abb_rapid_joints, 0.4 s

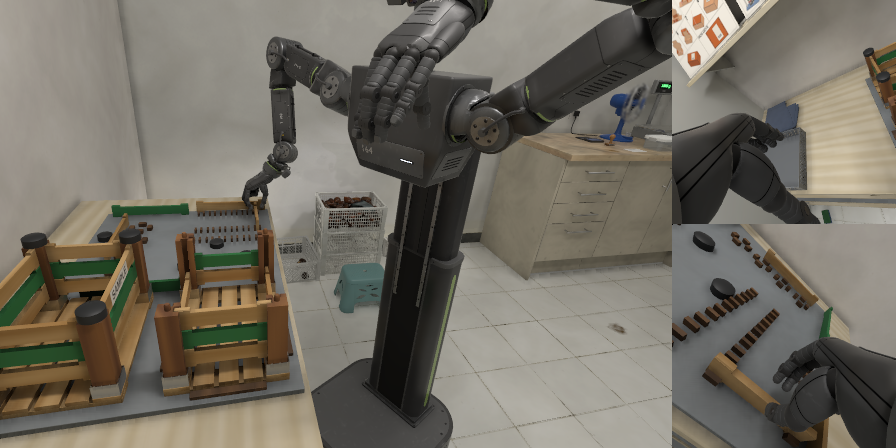R joints 21 111 -104 128 -41 -43 150, 167 -484 70, 0 0 -100, 87 -49 0, 21, tips 12 23 104, 20 56 106, 5 56 105, -8 34 55, -18 32 50. L joints -13 128 33 107 108 -62 39, 491 287 499, 0 0 -100, -100 0 0, 81, tips 13 10 103, 18 -89 104, 3 -90 105, -11 -90 102, -24 -88 86. Torso joints 835. Base. Camera 813 531 570, -64 -64 -42, -72 69 7
T_ROB_R: MoveAbsJ [20.7,110.7,-104.3,127.9,-41.2,-42.7,150.2], vmax, fine, tool0;
T_ROB_R: g_MoveTo 20.9;
T_ROB_R: Set_thumb [12.4,22.7,104.2];
T_ROB_R: Set_index [20.1,56.4,105.8];
T_ROB_R: Set_middle [5.1,56.0,105.3];
T_ROB_R: Set_ring [-8.0,33.8,55.4];
T_ROB_R: Set_little [-17.6,32.4,49.5];
T_ROB_L: MoveAbsJ [-12.7,128.1,32.6,107.3,107.9,-62.0,38.7], vmax, fine, tool0;
T_ROB_L: g_MoveTo 80.6;
T_ROB_L: Set_thumb [12.6,10.3,103.3];
T_ROB_L: Set_index [17.7,-89.0,104.3];
T_ROB_L: Set_middle [3.4,-89.5,105.2];
T_ROB_L: Set_ring [-10.6,-90.1,102.1];
T_ROB_L: Set_little [-23.7,-87.9,85.7];
Set_torso [835.3];
Set_base [0.0,0.0,0.0];

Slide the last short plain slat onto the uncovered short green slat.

T_ROB_R: MoveAbsJ [20.9,105.4,-105.8,124.0,-41.3,-44.8,150.9], vmax, fine, tool0;
T_ROB_R: g_MoveTo 8.8;
T_ROB_R: Set_thumb [12.5,28.2,104.2];
T_ROB_R: Set_index [20.2,47.7,105.2];
T_ROB_R: Set_middle [5.1,48.6,105.4];
T_ROB_R: Set_ring [-8.0,34.0,55.3];
T_ROB_R: Set_little [-17.4,32.5,49.0];
Set_base [0.1,-0.1,0.0];
